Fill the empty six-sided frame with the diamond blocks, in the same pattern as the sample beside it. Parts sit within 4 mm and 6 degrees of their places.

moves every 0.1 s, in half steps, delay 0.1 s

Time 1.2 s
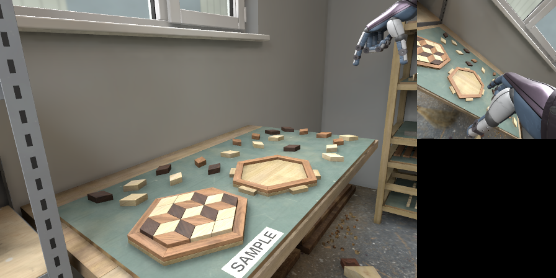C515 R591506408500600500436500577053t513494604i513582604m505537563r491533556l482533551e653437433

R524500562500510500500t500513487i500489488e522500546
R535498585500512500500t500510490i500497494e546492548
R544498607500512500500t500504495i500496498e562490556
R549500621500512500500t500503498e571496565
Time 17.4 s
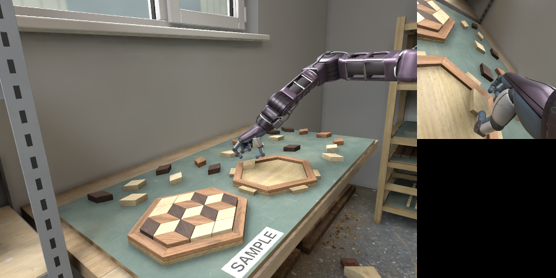C515 R528578467499600497402500520027t513512590i513566592m505537555r491536548l481534544e606510498

R504428502m500500504r500500502e502460496
R502450501m500499504r500500502l500500501
R502470501
R502488501l501500501
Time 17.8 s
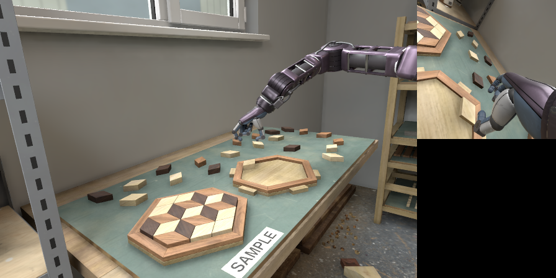C515 R528564467499600497402500520027t513512590i513566592m505537561r491534552l481533547e608503499

Rr500500502l501500501
Rl500500501
Rl500500501
Rr500499501l500500501
hold
R503502499494504499500
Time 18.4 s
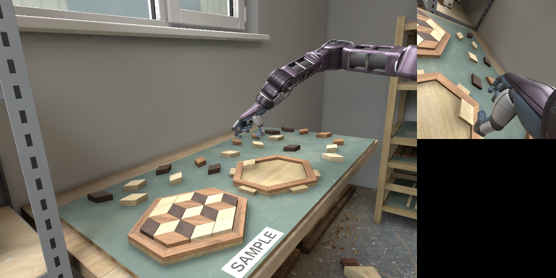C515 R528563467499600497402500520026t513512590i513566592m505536562r491534556l482533549e609502499

R503502493487508498500
R503504488477514498500
R501502483467518495500e493504497
R497502479456524495500e488498492
